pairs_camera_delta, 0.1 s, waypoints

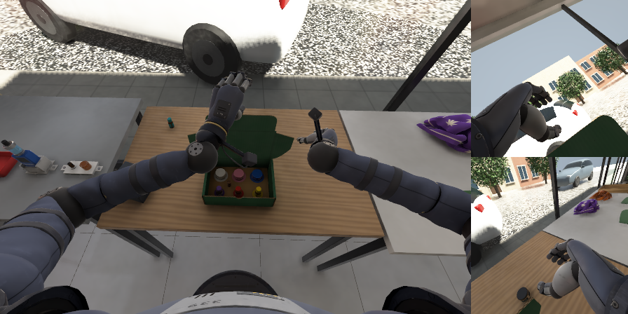R 248 -68 686, -27 -12 96, 93 -30 22, 52, tips 15 13 125, 21 80 125, 4 81 125, -12 81 122, -27 83 109. L 25 -165 551, 34 -42 84, -19 85 49, 52, tips 15 -13 124, 21 -81 125, 4 -81 125, -12 -82 121, -28 -83 110. Base. Head 0 54. Camera 706, 0 -58 -81

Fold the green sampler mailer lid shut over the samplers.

R: position x=+0 y=+0 z=+0 rotation rx=+0.2 ry=+0.1 rz=-0.3 grip=+1 thumb thumb_x=+0 thumb_y=+0 thumb_z=+0 index index_x=+0 index_y=+1 index_z=+0 middle middle_x=+0 middle_y=+0 middle_z=+0 ring ring_x=+0 ring_y=+0 ring_z=+0 little little_x=+0 little_y=+0 little_z=+0 | L: position x=+2 y=-3 z=+17 rotation rx=+0.9 ry=+0.7 rz=-1.4 grip=+1 thumb thumb_x=+0 thumb_y=+1 thumb_z=+0 index index_x=+0 index_y=+0 index_z=+0 middle middle_x=+0 middle_y=+0 middle_z=+0 ring ring_x=+0 ring_y=+0 ring_z=+0 little little_x=+0 little_y=+0 little_z=+0 | base forward=-1 left=+0 turn_left=+0.0 | head pan=-0.3 tilt=-1.1
